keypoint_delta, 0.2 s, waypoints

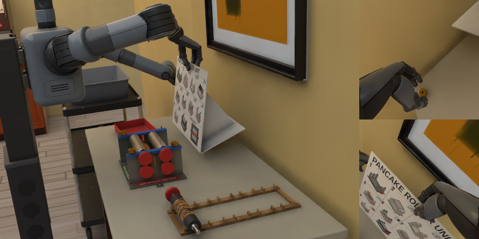R 15 342 1733, -1 100 -1, 89 1 45, 0, tips 17 42 123, 24 57 124, 6 54 125, -13 51 121. L 14 615 2126, 0 100 -1, -99 0 -14, 38, tips 17 -20 123, 26 -74 125, 6 -74 124, -13 -40 66. Base. Camera 666, -2 31 95, 100 8 0

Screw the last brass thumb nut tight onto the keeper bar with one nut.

R499499500500500500500500500t502524489i499485494m500493497r500497499 L509513507498501500506500507t500500500i500500500r500500500
